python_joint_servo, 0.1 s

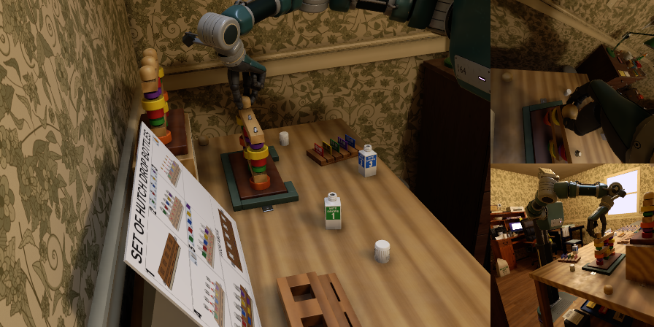R joints 106 23 -113 65 102 -116 168, 586 -188 179, 3 1 -100, -65 -76 -3, 24, tips 14 25 124, 23 65 126, 6 64 125, -10 43 56, -22 42 51. Torso joints 696. Base. Camera 712 919 572, -9 -89 -45, -98 15 -10
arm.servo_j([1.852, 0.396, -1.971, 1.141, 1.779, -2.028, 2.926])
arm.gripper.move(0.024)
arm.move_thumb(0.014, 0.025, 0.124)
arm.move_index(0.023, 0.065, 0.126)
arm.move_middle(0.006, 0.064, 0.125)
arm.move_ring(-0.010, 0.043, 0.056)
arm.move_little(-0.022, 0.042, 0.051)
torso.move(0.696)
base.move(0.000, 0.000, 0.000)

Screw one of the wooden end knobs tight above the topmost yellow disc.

arm.servo_j([1.866, 0.392, -1.994, 1.142, 1.795, -2.015, 2.919])
arm.gripper.move(0.009)
arm.move_thumb(0.016, 0.042, 0.119)
arm.move_index(0.022, 0.056, 0.123)
arm.move_middle(0.006, 0.057, 0.122)
arm.move_ring(-0.011, 0.042, 0.056)
